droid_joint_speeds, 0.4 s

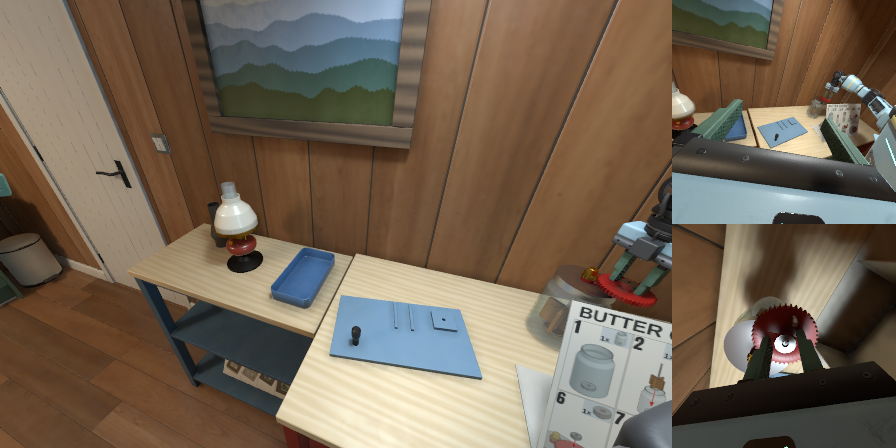R joints 94 85 -74 59 -95 97 66, 342 -740 1068, 0 1 -100, -100 3 0, 34. L joints 59 59 0 130 -72 60 2, 367 201 1364, 45 -88 -14, -89 -46 2, 110. Torso joints 501. Base. Camera 123 -24 1450, 83 -23 -51, -27 -96 0

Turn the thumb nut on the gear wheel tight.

[0.00, -0.01, 0.00, -0.02, 0.00, 0.00, -0.02, 0.98, 0.01, 0.00, -0.01, 0.00, 0.00, 0.00, 0.00, 0.00, 0.000, 0.000, 0.000, 0.000]
